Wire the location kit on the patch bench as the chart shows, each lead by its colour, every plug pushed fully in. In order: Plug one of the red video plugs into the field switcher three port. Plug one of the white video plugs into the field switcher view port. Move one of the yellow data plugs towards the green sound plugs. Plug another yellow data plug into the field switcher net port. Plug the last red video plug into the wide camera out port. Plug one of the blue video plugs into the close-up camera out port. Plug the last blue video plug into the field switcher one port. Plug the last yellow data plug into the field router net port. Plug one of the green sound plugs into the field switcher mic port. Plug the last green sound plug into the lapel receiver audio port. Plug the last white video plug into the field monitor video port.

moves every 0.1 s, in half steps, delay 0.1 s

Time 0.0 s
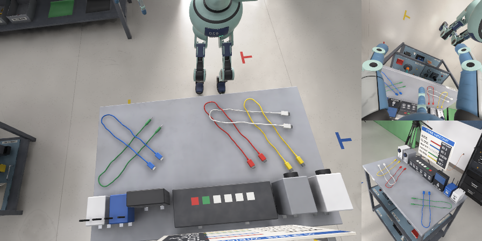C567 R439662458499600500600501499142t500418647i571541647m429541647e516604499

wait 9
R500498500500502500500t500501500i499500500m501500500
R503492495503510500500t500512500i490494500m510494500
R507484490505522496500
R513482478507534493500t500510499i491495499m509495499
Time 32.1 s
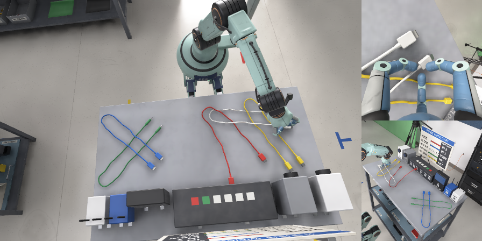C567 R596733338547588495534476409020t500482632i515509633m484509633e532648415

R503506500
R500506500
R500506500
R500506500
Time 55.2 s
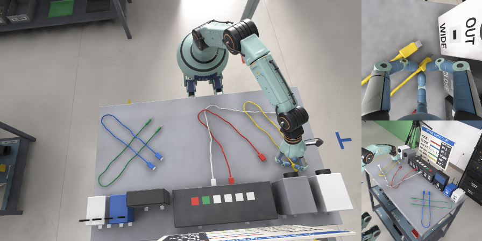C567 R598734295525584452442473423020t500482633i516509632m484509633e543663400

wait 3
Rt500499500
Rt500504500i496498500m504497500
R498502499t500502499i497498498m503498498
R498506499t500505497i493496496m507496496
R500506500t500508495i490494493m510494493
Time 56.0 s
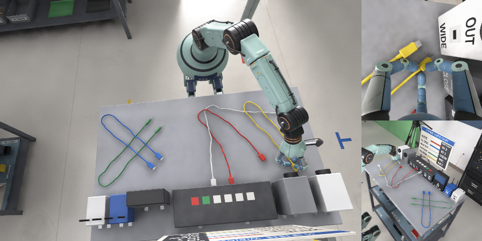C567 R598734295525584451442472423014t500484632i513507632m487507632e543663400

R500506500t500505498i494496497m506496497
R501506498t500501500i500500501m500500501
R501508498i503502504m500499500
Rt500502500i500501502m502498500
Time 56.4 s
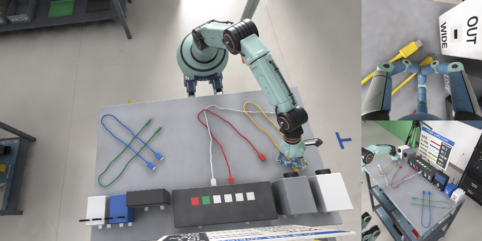C567 R598735295525584451442472423005t500488630i507504627m491506630e543663400

Ri499500502m503498499
Rt500503499i498499501m504498498
Rt500504498i497498500m505497497
Ri497498500m505497496
Rt500505498i497498500m506496496
Rt500506497i496498499m507496495
Rt500506497i496498499m508495494
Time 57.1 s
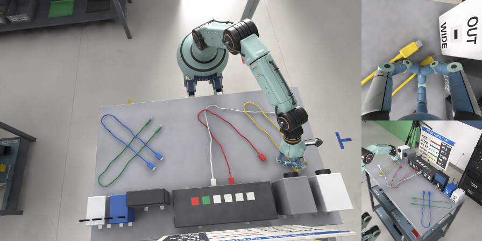C567 R598735295525584451442472423002t500489631i505503627m491505631e543663400

Rt500507496i495497498m509494493
hold
R498502499500502500500
R494486505500508500500
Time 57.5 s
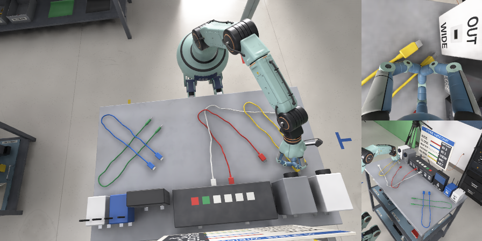C567 R598735295525584451442472424001t500490631i505503628m492506631e543663400

R484468516500516500500
R463450530502524501500t500505498i497499500m507495496
R444444541502530501500
R431448549502532501500t500505497i497498499m507495495
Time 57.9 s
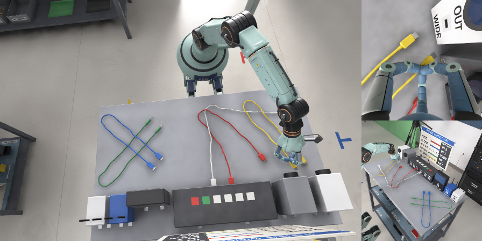C567 R590726301516584448430473434001t500490632i505503629m492506633e539655408

R422456550502532501500t500507496i495497497m509494493
R418466550502532501500t500508495i494496496m510493492
R415474550502532501500i493496495m511493491
R414478552502532501500t500508494
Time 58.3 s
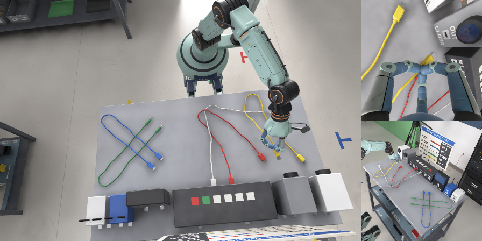C567 R572718312504584446416473452001t500491633i505503630m492506633e531645420

R414482552502532501500m511492491
R412486550502532501500
R411492552503532502500
R411496552503532502500
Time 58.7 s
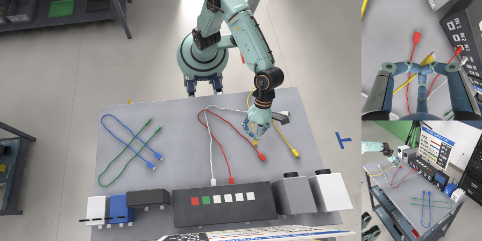C567 R553715323492585447408474473001t500491633i505503630m492506633e523639432

R411498552502532501500
R412502550500530503500
R412506550500530503500
R410510551502532501500
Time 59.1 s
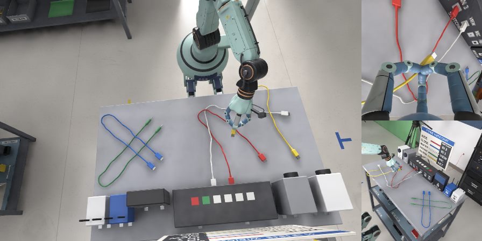C567 R534716334480584450404473494001t500491633i505503630m492506633e519635443

R411512549502532501500
R412516548502532501500
R414520549500532503500
R412524548500532503500
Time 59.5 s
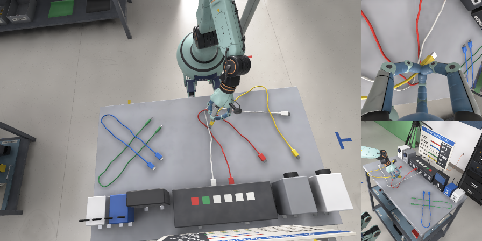C567 R514719345469584457405473517001t500491633i505503630m492506633e517634451

R414528544500532500500
R414532542500534500500
R416534538500534503500
R424536531500532503500
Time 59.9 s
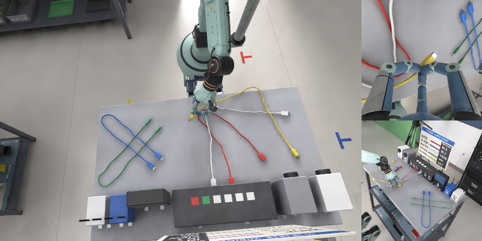C567 R495726354459584465412473540001t500491633i505503630m492506633e519634453

R433536521500528503500
R447532509500524503500
R463524500500518503500
R481512499499510502500t500507495i494497496m509493492
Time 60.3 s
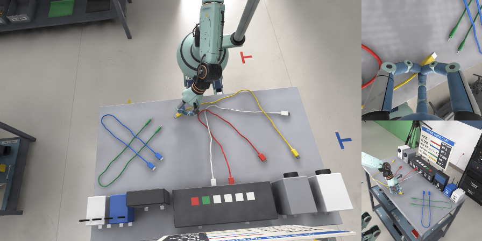C567 R483733357453584473421473555001t500491633i505503630m492506633e519634447

Rt500506496i496498498m508494494
R500500500
hold
hold
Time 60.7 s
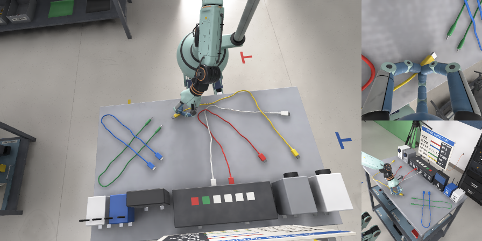C567 R482733357452584474422473556001t500490633i505503630m492506633e519635447

R498502499
R495504497
R497504498500498500500
R500504500
R500506500
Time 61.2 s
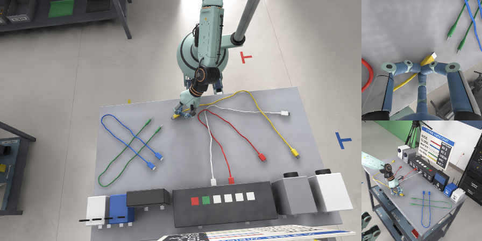C567 R481734357452584473421473555001t500490633i505503630m492506633e519635446

R500506500
R500506500
R500506500
R500506500
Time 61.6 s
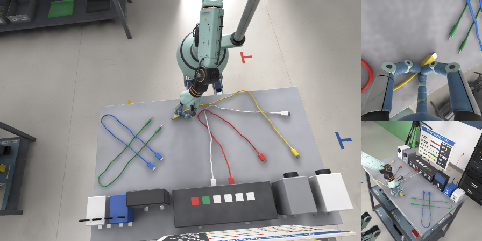C567 R482735356452584473421473555001t500491633i505503630m492506633e519635445

R500500500t500507495i494496496m510493492
hold
hold
hold
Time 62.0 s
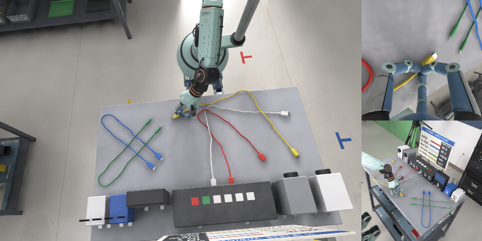C567 R482735356452584473421473555001t500491633i505503630m492506633e519635445

hold
hold
R500498500t500506496i495497497m508494493
Rt500500498i502501500m501498496
R500496500t500493499i509505502m494502499
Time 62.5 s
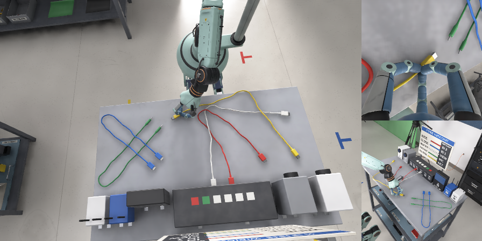C567 R482735356452584473421473555001t500490633i505503630m492506633e519635446

R500494500t500490500i512507503m491504500
R502488501t500490501i511506503m491505501
R503482502t500495501i506503502m495503501
R502486501t500499500i502501500
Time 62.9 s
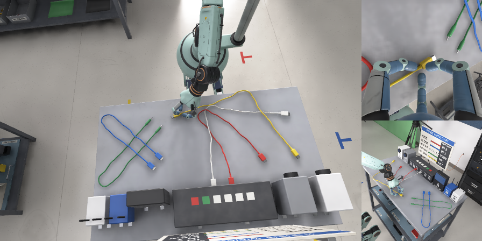C567 R482732357452584473421473555023t500480633i517509633m483510633e519634447

hold
R500500500
hold
R503498500500498500500
R516484494501488498500
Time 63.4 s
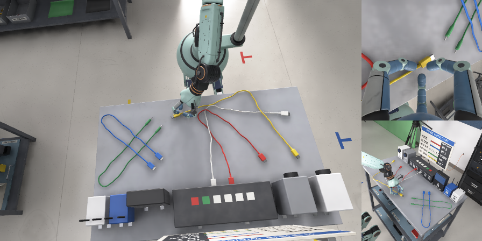C567 R482731357452584473421473555023t500480633i517509632m483510633e519634448

R535468488501474498500t500499500i501501500m499501500
R563460481501464498500
R585460474501460498500i501501500m499501500
R595466470502458497500t500499500m499500500
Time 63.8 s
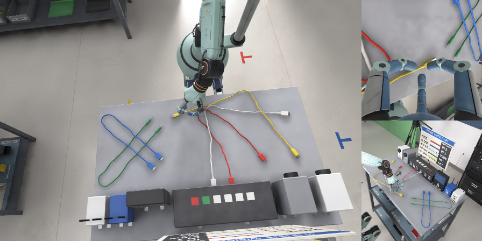C567 R493725354459584465411473537025t500480632i518510632m482511633e519633454

R599474468502460497500t500499500i501501500m499500500
R602480467501462498500
R603484466501462498500t500499500
R603486466500462497500
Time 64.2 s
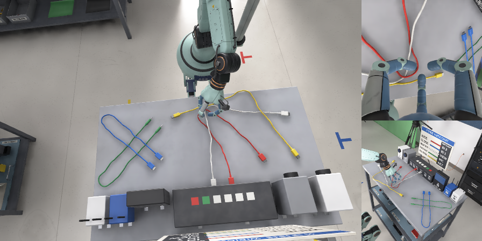C567 R515719347471585456404473510027t500479632i519511632m482511633e516634453

R602490464500462497500t500499500i501500500m499501500
R603494463501462498500
R604498461501462498500t500499500
R603502463500464497500
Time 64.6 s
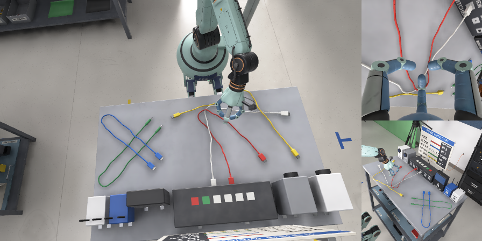C567 R537717339485585450405473483028t500478632i519511632m481511633e518635445

R603504463500464497500
R604508461500464497500
R604512461500462497500
R601514462498462499500
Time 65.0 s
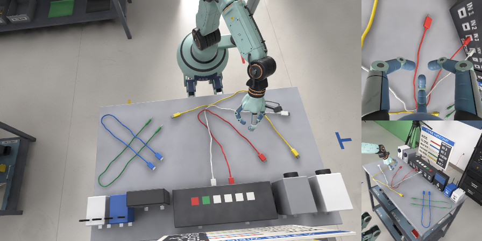C567 R560718331499585448413474458029t500477632i520511633m481511633e523638435

R601518459497462498500
R599526458498460496500
R596530458498460496500
R587532461498462499500
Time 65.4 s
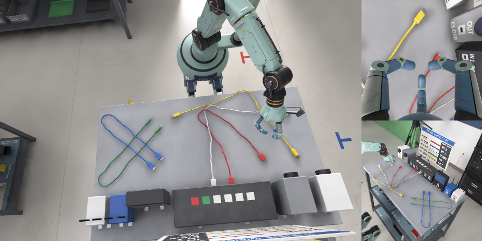C567 R582722322514585449428474435029t500477632i520511633m481512633e531644423

R572534465498466499500
R547532472498472496500
R527526480498478496500
R513514489498488499500
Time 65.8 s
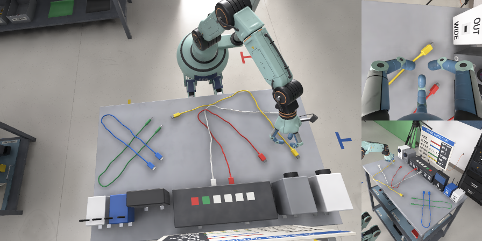C567 R596728316526584453445473421029t500477632i520511633m481512633e536649415

hold
hold
hold
R501502498t500501500i499499500m502499499
R505504496500502500500t500504499i495497498m505497497
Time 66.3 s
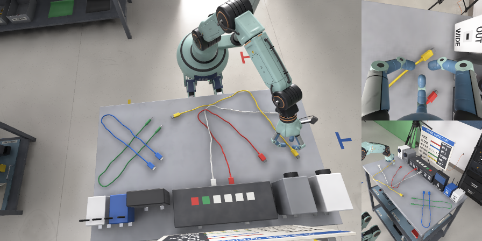C567 R597729315528584453447473419029t500477632i520511633m481512633e536650414

R507506493t500501500i498499499m502499499
R507504493500502500500t500504498i495497497m505497497
R507504493498504499500t500501500i499500500m500499500
R509506494t500503498i495498498m504497498
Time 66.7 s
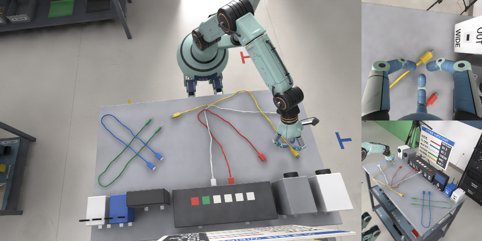C567 R598730313527584453446473420020t500481631i516509631m485509630e538651413

R509506494500502500500t500499501i500500501m500500501
R507506493500502500500t500503499i496498499m504498499
R506504492t500500501i500500501m500500501
R506506492t500500501i502501502m498501502
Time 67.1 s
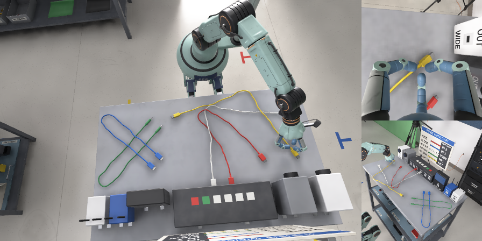C567 R600732312527584452445473421016t500482631i513508630m487507630e539652411

R503508492
R502508494
R502506497m499501501
R502506497
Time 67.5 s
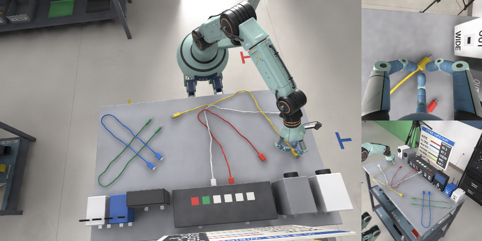C567 R601733311527584452445473421019t500482632i515509632m485509632e540654410

R501506498
hold
R499504502
R500506500
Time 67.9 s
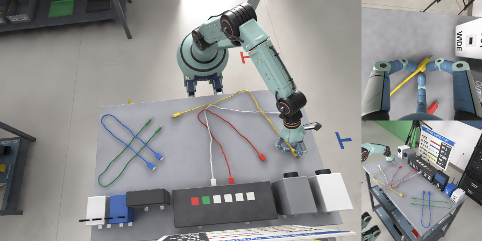C567 R601734310527584452445473421020t500482632i515509632m484509633e540654410

R500506500
R500500500
Rt500500501
hold
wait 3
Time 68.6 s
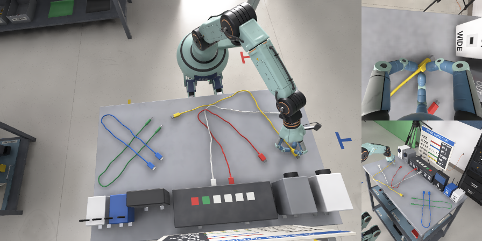C567 R601734310527584452444473421019t500482633i515509632m485509633e540654410

R500504500t500502500i498499500m502499500
R500506500t500502499i498499499m502499499
R500508500t500504498i495497497m505497497
Rt500507496i491495494m509494494
R500508497t500507496i491494494m510494494
Rt500503499i496497498m504497497
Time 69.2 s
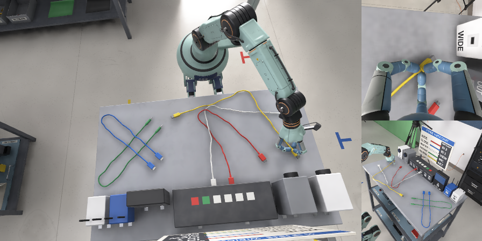C567 R601735310527584452444473421008t500487630i509505628m489507630e540654410

R501508498t500500501i502501503m501499499
Ri504503504
Rt500501500
Rt500500499
Ri502501503
Rm500498500
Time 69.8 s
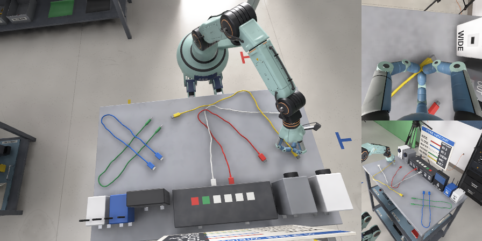C567 R601735310527583452444473421009t500487631i510506628m489506630e540654410

Rt500500501i500500502m500499500
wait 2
R494490498502502501500
R485470497502504501500
R463448493500506500500t500502500i498499500m503499500
R439438489500508500500t500503499i497498499m503498499
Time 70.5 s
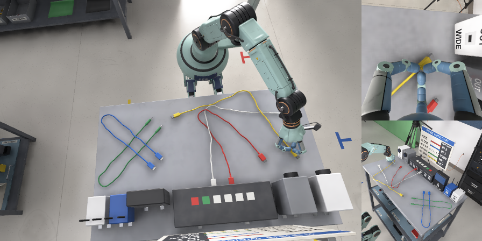C567 R598731310526584452443473422008t500487631i510506630m490506630e538652411

R513516502500498500500i496498498m504498498
Rt500503498i496498498m504498498
R527526504t500503499i496498498m504498498
Rt500504499i495497498m505498498
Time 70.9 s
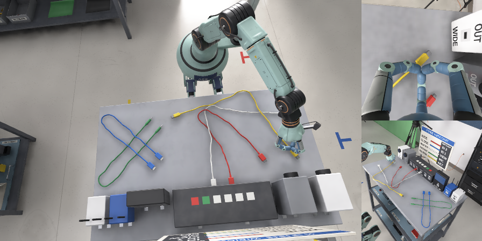C567 R599731310526584452443473422001t500490630i507504629m493504629e539653411

Rt500504499i494497497m505498497
Rt500499503i501501503m499502503
Rt500502502i499500503m501500503
R499494502t500489502i510506502m490506503
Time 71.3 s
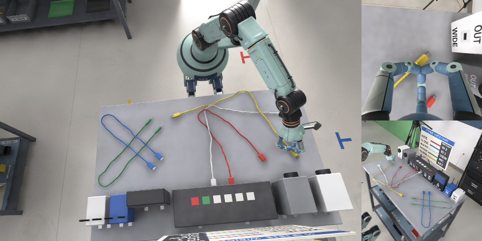C567 R599731310526584452443473422001t500491632i507504631m493504631e539653411

R500478507t500479501i520511501m481511501
R501460513502500501500t500493500i506504500m494504500
R500450514505500503500t500489499i511506500m489506500
R498448513511500505500t500489504i516509510m484509510
